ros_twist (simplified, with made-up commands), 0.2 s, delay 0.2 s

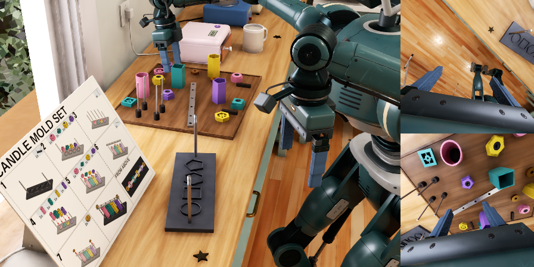R 447 -467 136, -13 11 -99, -59 -81 -2, 68. L 381 336 284, 0 0 -100, 0 -100 0, 110. Base. Camera 733 1017 786, -21 -83 -51, -97 24 0

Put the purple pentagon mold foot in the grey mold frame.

right_twist: {linear: {x: 0.021, y: -0.041, z: -0.069}, angular: {x: -0.01, y: 0.00, z: -0.05}}
right_gripper: {position: 0.065}
left_twist: {linear: {x: 0.000, y: 0.000, z: 0.000}, angular: {x: 0.00, y: 0.00, z: 0.00}}
left_gripper: {position: 0.110}
cmd_vel: {linear: {x: 0.000, y: 0.000}, angular: {z: 0.00}}
